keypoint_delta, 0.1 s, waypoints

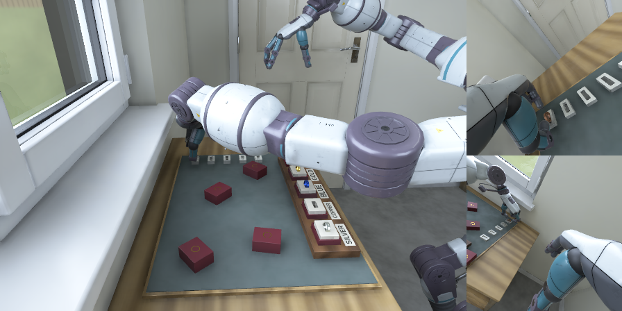R 200 187 1143, 0 100 0, -100 0 -5, 119, tips 21 -14 152, 30 130 154, 6 130 155. L -133 415 860, -16 99 5, 9 7 -99, 17, tips 24 -32 133, 26 -84 135, 9 -54 93. Base. Camera 452, -1 44 90, 100 1 0

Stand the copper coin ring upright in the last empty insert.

R500500500t500500500i500500500 L499505501502500504503501495t500499500i500500500m499500500 B500500500
